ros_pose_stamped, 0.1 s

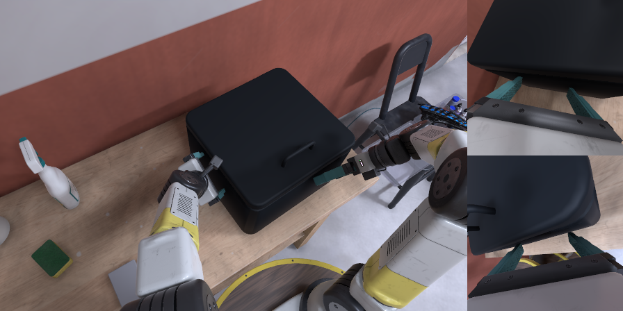R 368 -333 1041, 34 51 -79, 1 -84 -55, 109. L 554 -41 1044, 39 -48 -79, -91 -4 -42, 110. Camera 168 159 1877, 42 -30 -86, -53 -84 4
right_pose: {position: {x: 0.3677, y: -0.3332, z: 1.0406}, orientation: {x: -0.944, y: 0.046, z: -0.166, w: 0.281}}
right_gripper: {position: 0.1093}
left_pose: {position: {x: 0.5538, y: -0.0410, z: 1.0438}, orientation: {x: 0.646, y: -0.691, z: 0.323, w: 0.022}}
left_gripper: {position: 0.1098}

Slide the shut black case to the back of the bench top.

right_pose: {position: {x: 0.3848, y: -0.3327, z: 1.0402}, orientation: {x: -0.944, y: 0.046, z: -0.166, w: 0.282}}
right_gripper: {position: 0.1095}
left_pose: {position: {x: 0.5765, y: -0.0867, z: 1.0446}, orientation: {x: 0.630, y: -0.703, z: 0.328, w: 0.030}}
left_gripper: {position: 0.1100}
